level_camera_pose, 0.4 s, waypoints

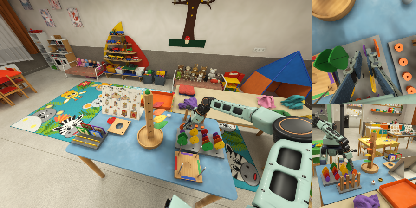R 236 666 514, -33 94 7, 26 2 97, 14. Base. Camera 794, 0 64 77, 100 0 0
R559667379467594507526502597014 B500500500

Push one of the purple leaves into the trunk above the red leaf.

R560668379470595508523499597014
